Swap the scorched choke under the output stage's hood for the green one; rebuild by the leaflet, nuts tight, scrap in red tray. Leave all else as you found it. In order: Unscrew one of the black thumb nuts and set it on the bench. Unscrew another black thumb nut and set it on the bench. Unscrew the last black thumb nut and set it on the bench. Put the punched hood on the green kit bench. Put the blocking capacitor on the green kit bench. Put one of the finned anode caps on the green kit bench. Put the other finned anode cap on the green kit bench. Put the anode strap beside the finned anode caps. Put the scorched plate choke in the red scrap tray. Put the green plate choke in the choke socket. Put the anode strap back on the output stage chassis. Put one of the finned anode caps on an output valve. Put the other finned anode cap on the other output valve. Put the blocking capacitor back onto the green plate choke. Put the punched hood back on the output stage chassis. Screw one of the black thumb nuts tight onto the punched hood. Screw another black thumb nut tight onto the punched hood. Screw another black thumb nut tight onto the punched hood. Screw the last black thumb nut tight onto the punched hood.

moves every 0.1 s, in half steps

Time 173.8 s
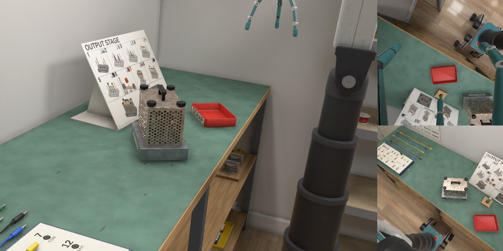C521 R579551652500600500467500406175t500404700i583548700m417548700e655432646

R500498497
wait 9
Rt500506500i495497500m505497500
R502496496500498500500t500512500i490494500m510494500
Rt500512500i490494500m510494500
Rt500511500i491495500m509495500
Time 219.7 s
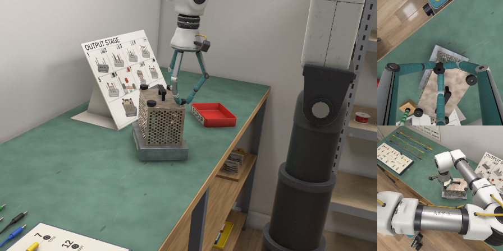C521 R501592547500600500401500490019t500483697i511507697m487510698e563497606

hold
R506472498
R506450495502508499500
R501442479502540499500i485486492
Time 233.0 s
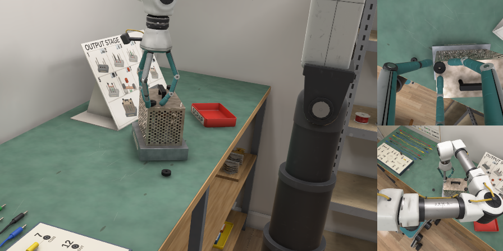C521 R481594543500600500543500590039t500474700i523513699m478513700e548508599

R502498496500638500500
R503498497500638500500
R503498497500640500500
R502498499501640502500
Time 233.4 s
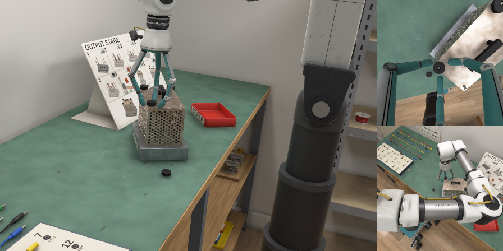C521 R481594543500600500595500531039t500474700i523513699m478513700e549511599

R500498497501638502500
R500496497500638500500e507510499
R502498496500638500500
R502496496500640500500
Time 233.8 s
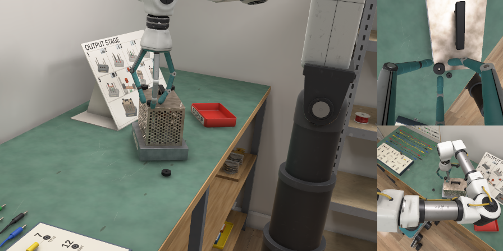C521 R481594543500600500588500453039t500474700i523512699m478513700e550513598

R502498496500640500500
R502498496500638500500t500503500i498499500m503498500
R503498497500638500500t500503499m503498499
R502498496500638500500t500509497i489494497m512493496
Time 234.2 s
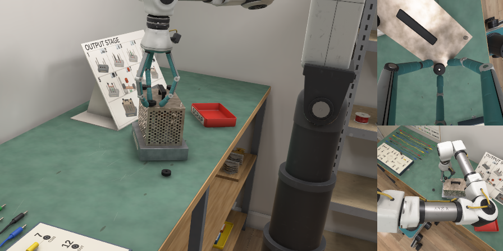C521 R481594543500600500527500404033t500477699i521512699m480511699e551517597

R502498496500638500500t500501500i497499500m501499500e506514498
R502498496500632500500t500504499i494497498m506497498
R502496499500596500500t500509498i490495497m513492496
R502496499500554500500t500519494i479488492m524486491
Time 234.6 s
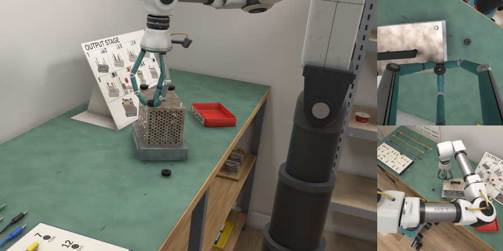C521 R481594542500600500460500408021t500484697i514508697m485511698e551519597

Rt500516495i480489492m523485491
Ri480489492m522484490
Rm521483490
Ri480490492
Rm520483490
hold
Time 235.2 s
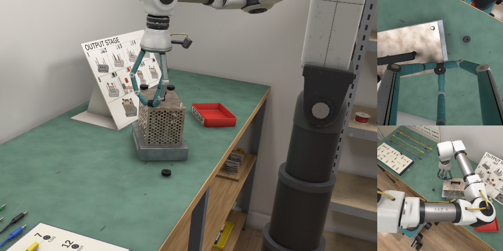C521 R481594542500600500455500411019t500485697i513508697m487511698e551519597

R503498497500476500500
R503498497502432499500
R502496499502392499500
R502496499500370500500
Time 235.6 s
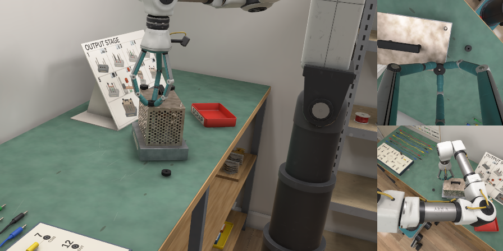C521 R481594542500600500493500400019t500485697i512508697m484509698e551519597

R502496499500362500500t500511496i486492494m520488492
R500496497500362500500t500513495i484491493m523487490
R500496497500360500500t500515495i482490493m524487490e498476507
R500496497500362500500
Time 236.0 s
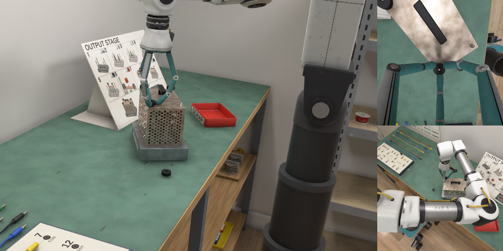C521 R481594543500600500567500426019t500484697i512507697m485509698e550516598

R502496496500360500500t500512496i486492494m520489492
R503498495500360500500t500510497i488494495m517490493
R503498495500360500500t500512496i486493494m520489492
R503496495500362500500t500515495i483491493m522488491
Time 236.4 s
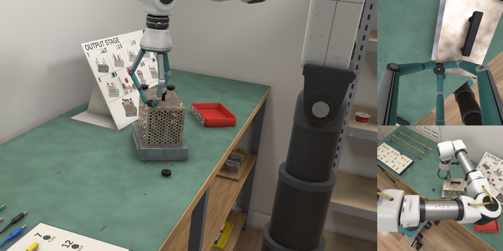C521 R481594543500600500600500498019t500483697i513507697m486508698e549512598

R503496495500362500500t500516495i482490493m523488491
R503496495500360500500m522488491
R503496495500360500500i482490492e499480506
R505498493500360500500
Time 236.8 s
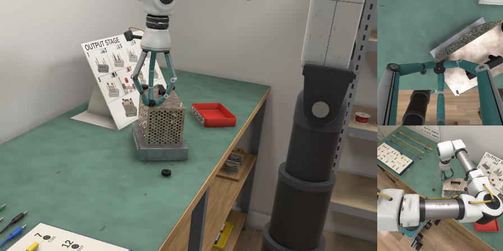C521 R481594543500600500570500571019t500483698i514506697m488510698e549510599

R506498495500362500500i480490492m519486492
R506498495502362499500
R506496495502360499500
R506498495502360499500
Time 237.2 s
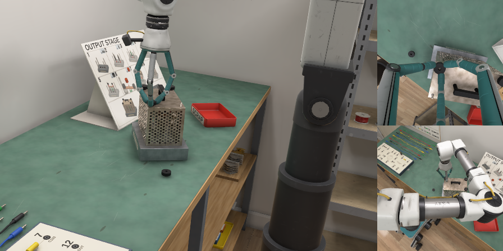C521 R480593543499600501497499600019t500484697i514507698m488510698e548507599

R506498495499360498500m518485491
R507498497499362498500
R507498497500362497500e498482504
R506498498502360499500
